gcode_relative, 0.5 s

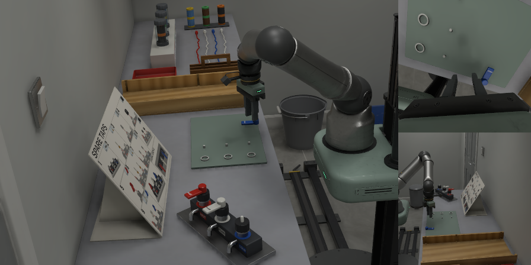R 327 -169 883, 0 0 -100, 40 -92 0, 34. Base. Camera 488 1516 1710, 1 -89 -46, -100 3 -8

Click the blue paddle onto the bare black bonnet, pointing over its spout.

G91 G1 X-18.8 Y-69.8 Z-23.8 A0.0 B-0.3 C-26.0 S34.3
